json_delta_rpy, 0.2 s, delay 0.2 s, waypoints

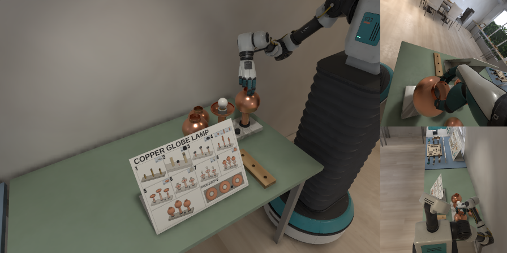R 408 -263 243, -1 1 -100, 54 84 0, 47, tips 14 12 124, 23 74 126, 6 74 125, -10 43 56, -22 42 51. Base. Camera 1137 466 857, -37 -68 -64, -86 51 -5

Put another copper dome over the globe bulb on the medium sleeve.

{"arm": {"position": {"x": -0.1, "y": -0.5, "z": -0.2}, "rotation": {"roll": -0.4, "pitch": -0.4, "yaw": -0.5}, "grip": 0.67, "thumb": {"thumb_x": 0.7, "thumb_y": -9.1, "thumb_z": 0.0}, "index": {"index_x": 0.3, "index_y": 13.0, "index_z": 0.1}, "middle": {"middle_x": 0.0, "middle_y": 12.1, "middle_z": 0.2}, "ring": {"ring_x": 0.0, "ring_y": -1.0, "ring_z": 2.0}, "little": {"little_x": 0.0, "little_y": -1.0, "little_z": 1.0}}, "base": {"forward": 0.0, "left": -0.5, "turn_left": 0.0}}
